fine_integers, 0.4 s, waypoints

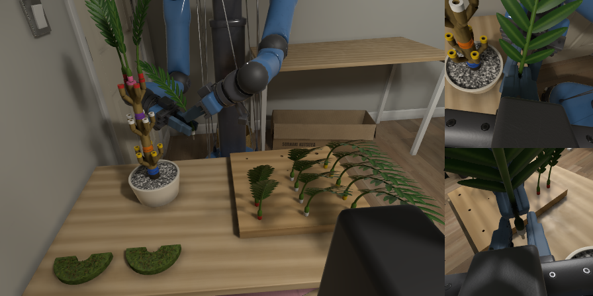R 564 -203 887, 55 76 -34, 81 -58 -1, 22. L 566 -203 929, -38 -75 -55, -89 45 0, 4. Base. Camera 1266 -165 1264, -84 6 -55, 11 99 -6
56411,-20322,88743,-19738,-10067,-13749,2246,56589,-20310,92854,11687,-18877,6262,411,0,0,0

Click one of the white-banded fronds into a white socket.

56381,-20220,88715,-19740,-10066,-13758,46,56587,-20301,92847,11712,-18861,6275,31,-16,9,0
